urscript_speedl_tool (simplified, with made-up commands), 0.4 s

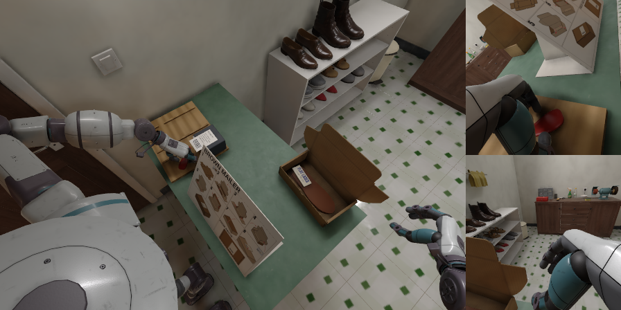R 467 706 166, -25 82 52, 84 -8 53, 50, tips 21 23 153, 30 93 154, 6 93 154. L -303 915 514, 1 100 4, -99 0 16, 26, tips 24 -26 133, 25 -90 135, 8 -54 93. Base. Camera 1735, -6 86 51, 100 7 0

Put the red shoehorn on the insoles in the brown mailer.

right: speedl(in_tool([0.000, 0.000, 0.000, 0.00, 0.00, 0.00]), a=5)
right: rq_move(149)
right: set_thumb([0.000, 0.000, 0.000])
right: set_index([0.000, 0.000, 0.000])
right: set_middle([0.000, 0.000, 0.000])
left: speedl(in_tool([-0.003, -0.002, 0.017, 0.00, 0.08, 0.04]), a=5)
left: rq_move(205)
left: set_thumb([0.000, -0.005, -0.002])
left: set_index([0.000, 0.004, 0.000])
left: set_middle([0.000, 0.000, -0.002])
set_base([0.000, 0.000, 0.000])
